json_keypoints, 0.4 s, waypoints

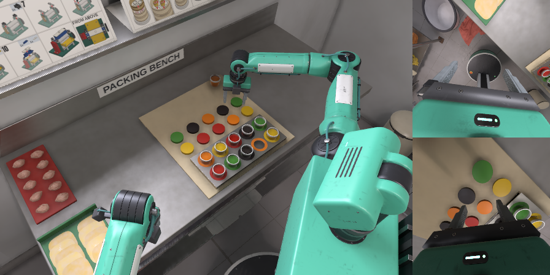R 453 -601 93, 0 2 -100, -97 -26 0, 70. L 482 134 261, 0 0 -100, 0 -100 0, 110. Base. Camera 261 348 1083, 19 -57 -80, -94 -35 3
{"right": {"points": [453.2, -603.3, 213.0, 496.5, -589.6, 93.1, 409.5, -613.2, 92.9]}, "left": {"points": [482.4, 134.0, 381.3, 482.2, 69.2, 261.2, 482.2, 199.2, 261.4]}, "base": [0.0, 0.0, 0.000]}

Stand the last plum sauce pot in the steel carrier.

{"right": {"points": [565.9, -724.9, 215.4, 609.7, -712.0, 95.6, 522.6, -735.6, 95.2]}, "left": {"points": [482.8, 133.9, 381.2, 482.5, 69.0, 261.1, 482.5, 199.0, 261.3]}, "base": [-0.2, 0.1, 0.000]}
